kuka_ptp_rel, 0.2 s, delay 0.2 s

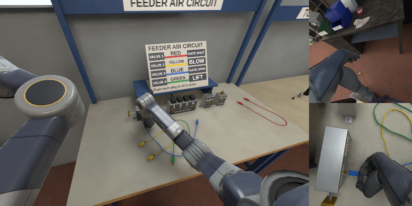R joints 5 53 -38 63 20 -95 145, 640 -82 37, 47 49 -73, -19 -75 -63, 0, tips 16 37 106, 19 53 108, 6 45 63, -10 43 56, -22 41 51. L joints -13 109 76 58 48 98 -111, 488 449 333, 6 -1 -100, 58 -81 5, 96, tips 15 12 123, 21 -106 124, 4 -106 125, -13 -107 122, -28 -104 102. Torso joints 590. Base. Camera 118 -21 603, 75 -20 -63, -25 -97 0

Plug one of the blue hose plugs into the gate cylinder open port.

R: PTP_REL {A1 -0.18, A2 0.33, A3 0.11, A4 -0.81, A5 0.08, A6 0.39, A7 -0.20}
R: SET_thumb({thumb_x 0.3, thumb_y 1.8, thumb_z -0.7})
R: SET_index({index_x 0.2, index_y -1.3, index_z -0.5})
L: PTP_REL {A1 0.07, A2 -0.04, A3 0.04, A4 -0.16, A5 0.03, A6 0.05, A7 0.09}
